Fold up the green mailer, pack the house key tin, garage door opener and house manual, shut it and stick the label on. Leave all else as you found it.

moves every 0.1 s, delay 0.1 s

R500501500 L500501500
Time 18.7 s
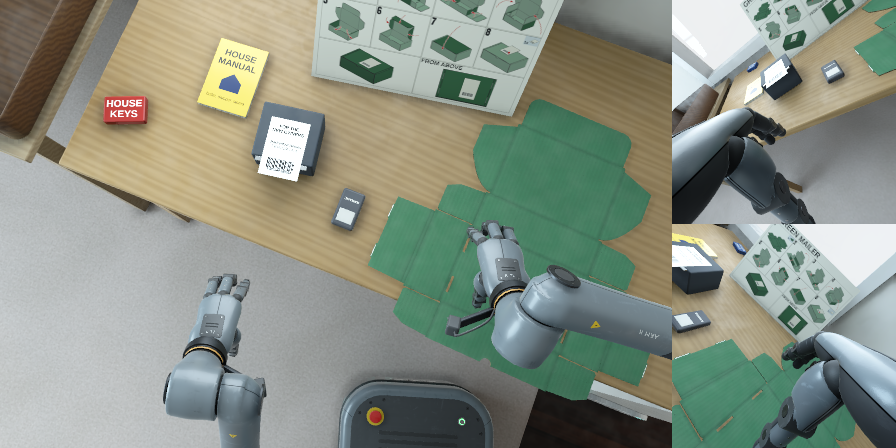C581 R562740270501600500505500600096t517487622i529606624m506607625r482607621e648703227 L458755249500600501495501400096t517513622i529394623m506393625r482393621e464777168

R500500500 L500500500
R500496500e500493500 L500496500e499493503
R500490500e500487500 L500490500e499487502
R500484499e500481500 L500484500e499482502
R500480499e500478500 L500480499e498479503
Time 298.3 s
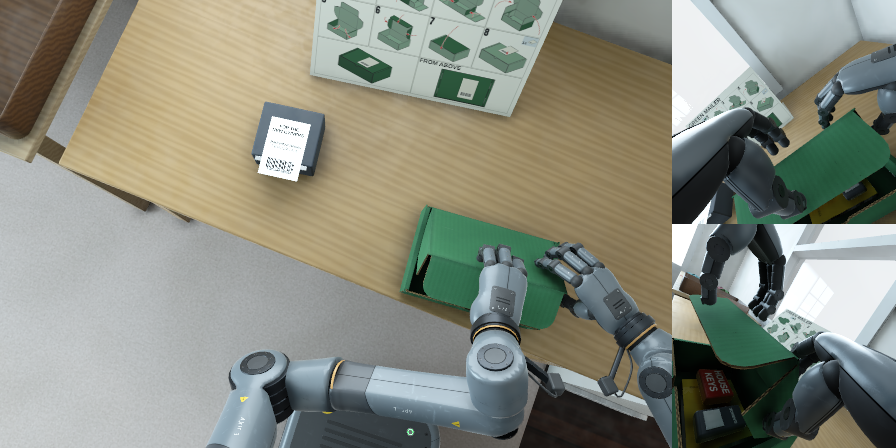C581 R594746265460585535460450577054t517512624i527582625m506582624r484583621e640694148 L565729262504599514473514405060t516492623i527415625m506415624r484415621e475725222

hold
L501506503499500500500e499496506
L503512507497500500500e497492512
L504516510497500501500e499492510
Rt501500500i500496499 L504516510497500501500e502496505
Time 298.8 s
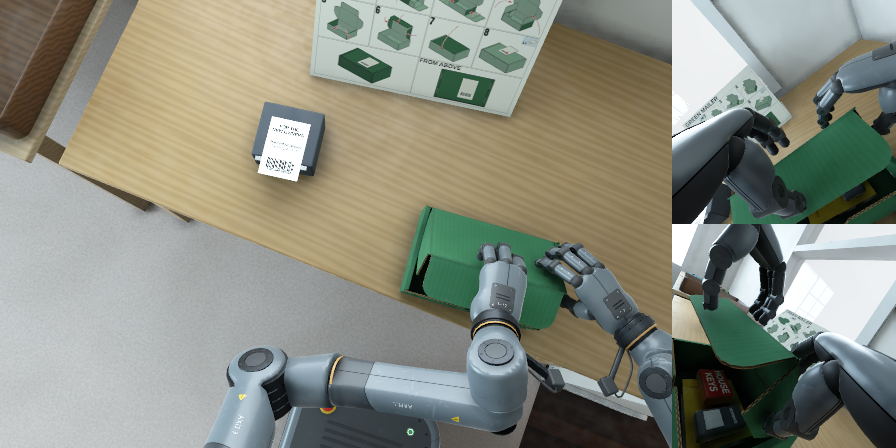C581 R594746265460585535460450577054t517512624i527582625m506582624r484583621e640694148 L566731263504599512473512405060t516492623i527415625m506415624r484415621e474723225

L504516510494500501500e505498502
Ri500497500 L504516511491500502500t501498500e508497502
R502500500t501501500 L503515508493500502500
R505499499 L502515504
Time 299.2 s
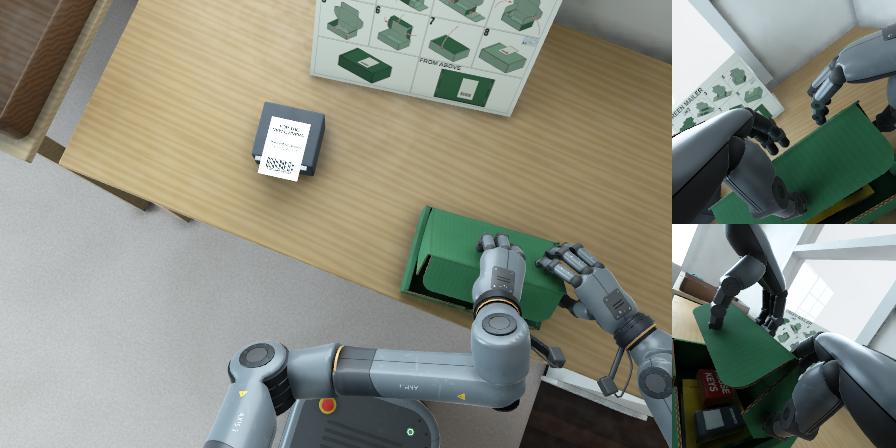C581 R594746265460585535460450577054t517511624i527582624m506582624r484583621e640694148 L567738267501600503473503404062t516494623i527415625m506415624r484415621e476722226

R508497498e503493498 L499515498504500499500t501497500
R510495498i500499500 L497515492511500497500e487510489
R512494499t499500500i500502500 L496515489514500496500e484512486
R512495499 L496516489514500496500t501497501i500501500m500501501
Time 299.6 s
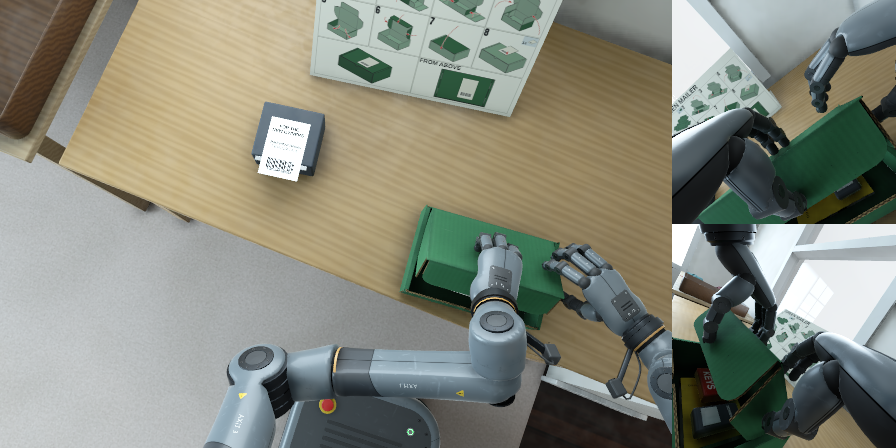C581 R597744265460585535460450576052t518512624i526579625m506582624r484583621e641692147 L567744266503599510473511404061t517492623i527414625m506414624r484415621e472725222

R517492495499498498500i500502500 L497518490514500496500
R523488489497497495500 L497518491515499495500
R527486485496496493500 L497518491514499495500i500502500
R526485484496495493500 L498518491513500496500
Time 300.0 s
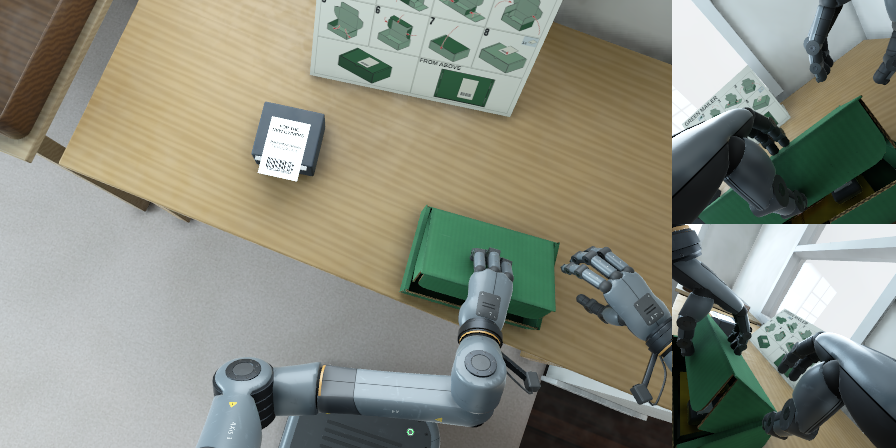C581 R604741262463587532456453576053t517512624i527581625m506582624r484583621e642689144 L566749264508595529474530408061t517492624i527414625m506414625r484415621e467727219

R518490490498497495500 L498514494509501498500
L499507497m500502499
Lt500498500m500502499r500504500
Lt500495499i500504500r501506500
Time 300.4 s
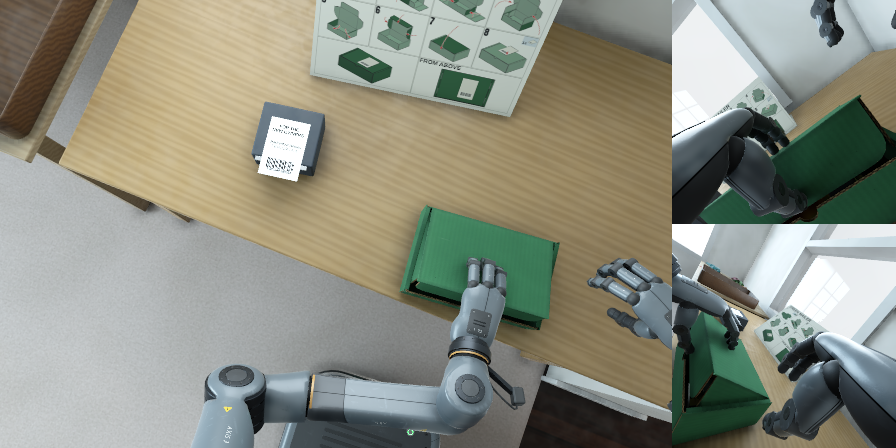C581 R612736258468590528450459576053t517512624i527581625m506582624r484583621e643684142 L566753262512591541475543413061t517491624i527414625m506414625r484415621e464729217

R500501500 Lt500494500i500505500
L499504497495500501500m500503500r500501500
L498506496489500503500t500494500i500505500
L498504497485500504500t500496500
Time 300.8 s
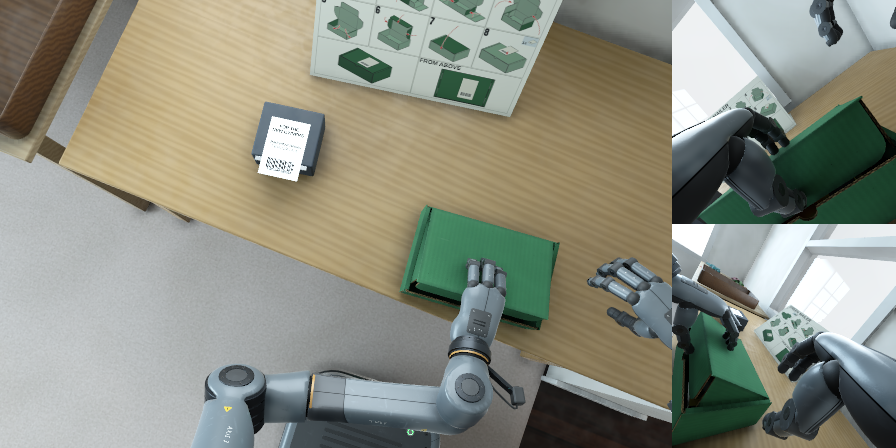C581 R612736258468590528450459576053t517512624i527581625m506582624r484583621e643684142 L566754261511592538475540412058t517489624i527415625m506414624r484418621e464729217

L498502498483500505500t500499500i500503500e509498503
L499503499482500506500m500503500
L500505499481500506500t500504500i500499500m500502500r500498500
L500508499481500505500i500497500r500497500
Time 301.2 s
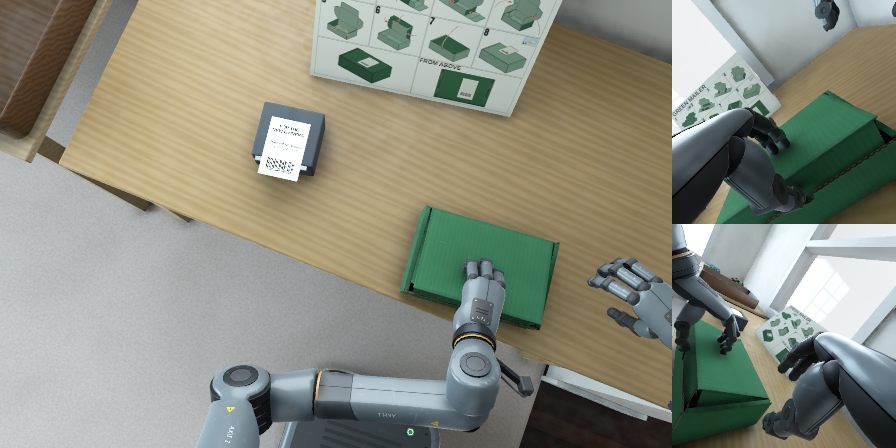C581 R612736258468590528450459576053t517512624i527581625m506582624r484583621e643684142 L565755260504599515473516405055t517487624i527417625m506414625r484418621e467728217

L500508499484500504500e512496506
L500505499491500503500t500502500i500499500
hold
Lm500502500
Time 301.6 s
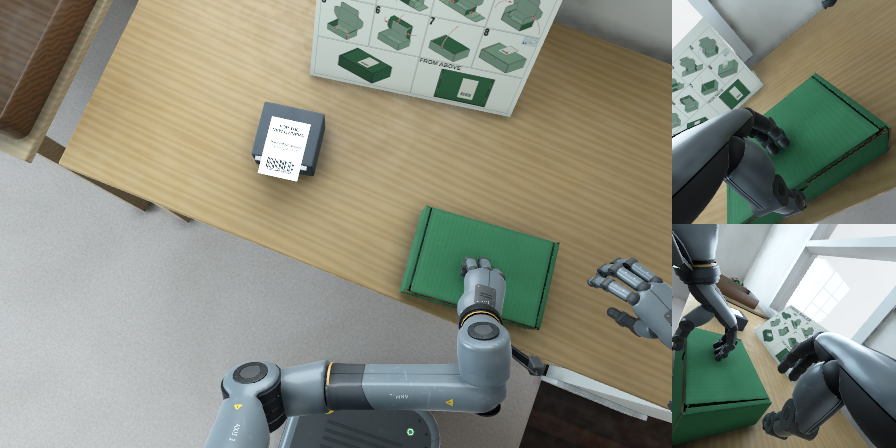C581 R612736258468590528450459576053t517512624i527581625m506582624r484583621e643684142 L565757258498600493473493404060t517491624i527415625m506414625r484415621e472727218

L500501500m500503500
hold
hold
hold
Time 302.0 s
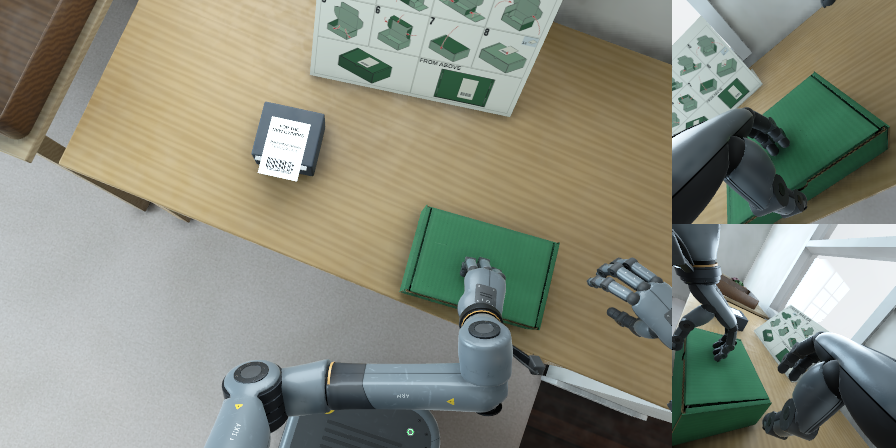C581 R612736258468590528450459576053t517512624i527581625m506582624r484583621e643684142 L565757258498600493473492404059t517491624i527415625m506416625r484415621e472727218

hold
L500503500498500500500
L500504500497500501500m500499500
hold
Lm500499500
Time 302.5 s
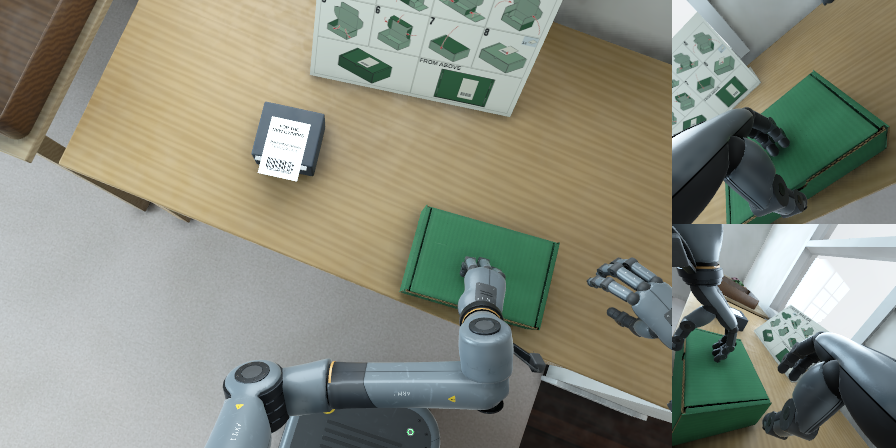C581 R612736258468590528450459576053t517512624i527581625m506582624r484583621e643684142 L565758258498600490473490404059t517491624i527415625m506416624r484415621e473727218

Lm500498500
hold
L499501500t500498499i500503500m500502500r500503500
L497491502501499500500t500493499i499509500m500509500r501508500
L494480506503499499500t500489500i499512500m500512500r501512500
L486480514509500497500t500488500i499512500m500512500r501511500
L477488522515499496500t500496500i500502500m500501500r500505500
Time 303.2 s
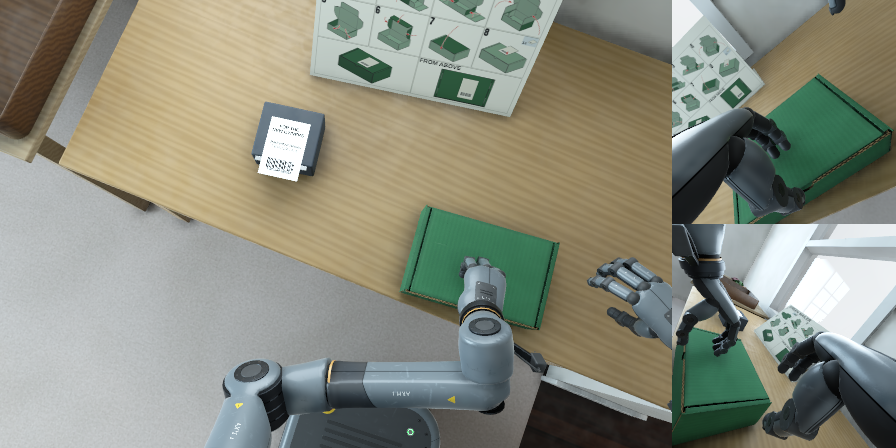C581 R612736258468590528450459576053t517512624i527581625m506582624r484583621e643684142 L564753259498600492473492404046t517485623i526423625m506423624r485423621e472727219

L473492526518499495500t501484497i499508498m500503499r500503500
L472493526518499495500t500499500i500502500m500502500
L473493526518499495500t500501500i500501500m500501500e465494501
L473493526518499495500t501490498i499507499m500505499e465492501
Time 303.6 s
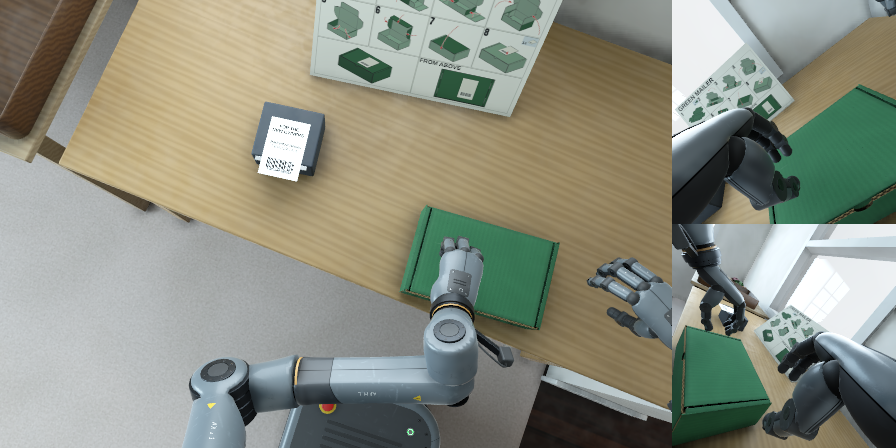C581 R612736258468590528450459576053t517512624i527581625m506582624r484583621e643684142 L551747272505598520475521405028t517474623i526431624m506429624r485429621e454726219

L471493526517499496500t500501501i500500501m500501501e466492498
L468493526515499496500t500493499i500503500m500502500e466491496
L463493526513499496500t499506502i500496501m500499501e464488495
L459494527510499497500t499505501e462485494
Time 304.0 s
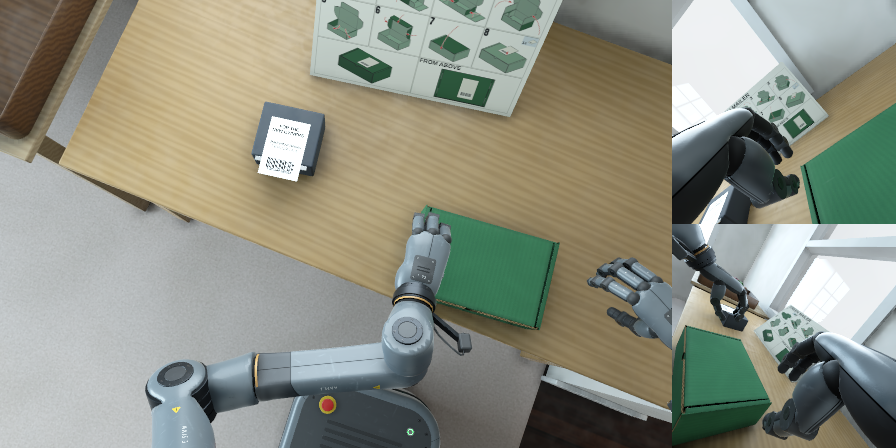C581 R612736258468590528450459576053t517512624i527581625m506582624r484583621e643684142 L538743284511589543478545413022t517471623i525433624m506431624r485429621e439722217

L456494527508499498500e463483492
L454493526508499498500e464481491
L454493526508499498500e465479490
L454494525508500498500e468479489
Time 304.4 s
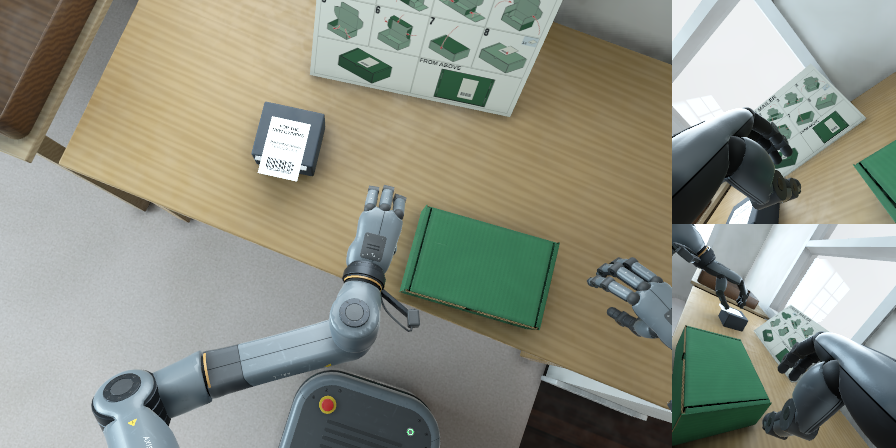C581 R612736258468590528450459576053t517512624i527581625m506582624r484583621e643684142 L521740294513584553481555419029t517476624i526430625m506430625r485429621e427716214

L452495522507500498500e470479486
L451496519506499498500e472479484
L449496516506499499500e474478482
L448497514506499499500e476479481
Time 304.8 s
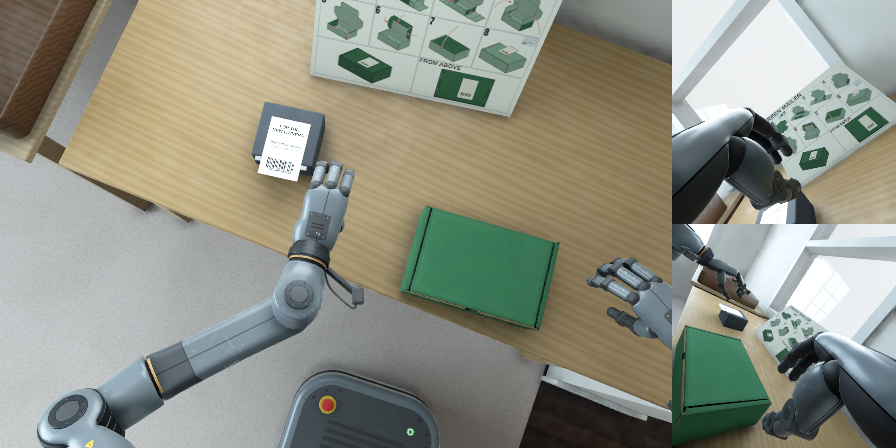C581 R612736258468590528450459576053t517512624i527581625m506582624r484583621e643684142 L501737304515577562483563425030t516477624i526430625m506430625r485429621e414707208

L449498513506500499500e480482480
L452498513505500499500e484485481
L469499508503499499500e491491488
L490501503
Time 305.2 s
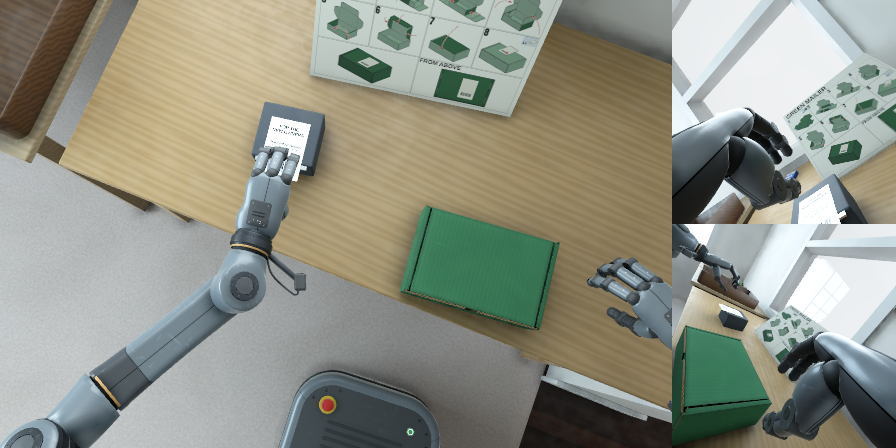C581 R612736258468590528450459576053t517512624i527581625m506582624r484583621e643684142 L479735310516572568483570430030t516477624i526430625m506430625r485429621e405700199

hold
hold
hold
hold
